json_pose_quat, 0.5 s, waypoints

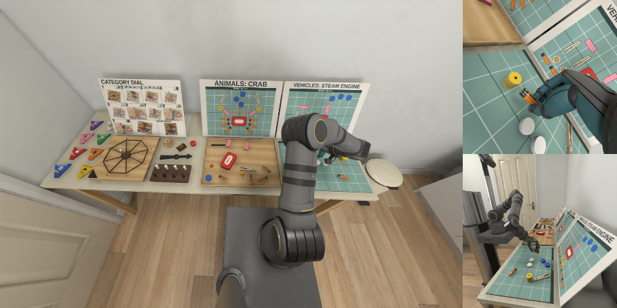R 445 -230 65, 0 0 -100, 95 30 0, 9, tips 13 29 105, 17 50 105, 4 51 105. Base. Camera 11 161 700, 56 2 -83, 4 -100 0
{"arm": {"position": [0.445, -0.230, 0.065], "rotation": [0.001, -0.592, -0.806, -0.001], "gripper": 0.009, "thumb": [0.013, 0.029, 0.105], "index": [0.017, 0.050, 0.105], "middle": [0.004, 0.051, 0.105]}, "base": [0.000, 0.000, 0.000]}

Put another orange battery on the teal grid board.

{"arm": {"position": [0.400, -0.357, 0.055], "rotation": [-0.001, -0.671, -0.741, 0.001], "gripper": 0.000, "thumb": [0.015, 0.044, 0.099], "index": [0.017, 0.041, 0.102], "middle": [0.004, 0.047, 0.104]}, "base": [0.000, 0.000, 0.001]}
